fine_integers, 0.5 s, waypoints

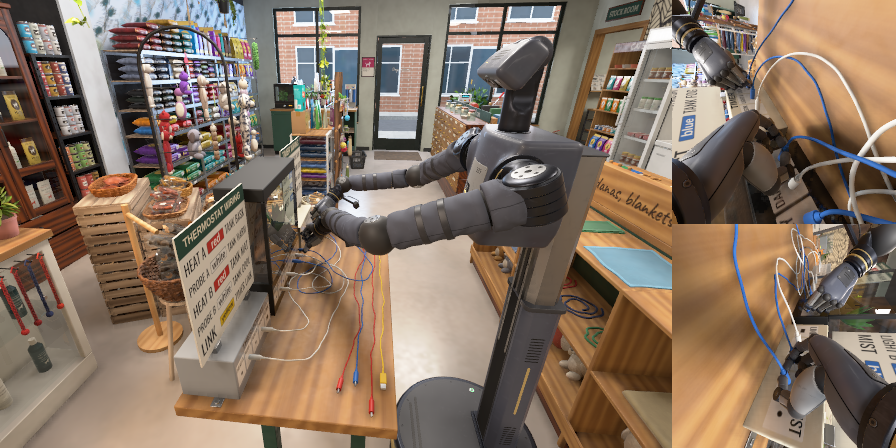R 631 -392 923, 66 0 -75, 0 100 0, 1, tips 19 35 106, 19 58 108, 6 45 63, -10 43 56, -22 42 51. L 630 -167 924, 67 11 -74, 0 99 15, 1, tips 18 -35 107, 19 -57 108, 7 -45 63, -10 -43 56, -22 -42 51. Base. Camera 387 901 1526, 10 -91 -41, -99 -11 0
63102,-39195,92343,11,24143,43,67,1882,3549,10571,1866,5765,10797,615,4467,6264,-1002,4316,5569,-2180,4182,5057,63022,-16713,92423,756,24081,1851,122,1816,-3458,10655,1870,-5677,10809,655,-4481,6267,-1000,-4273,5587,-2180,-4218,5085,0,0,0

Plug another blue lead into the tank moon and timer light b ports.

64494,-39313,92462,-29,24104,59,1,1987,5542,9320,2265,3811,9445,616,4448,6325,-1038,4290,5565,-2139,4182,5050,64516,-16320,92358,713,24095,1914,6,2088,-5571,9291,2318,-3670,9389,657,-4461,6328,-1001,-4192,5651,-2105,-4096,5096,30,0,10
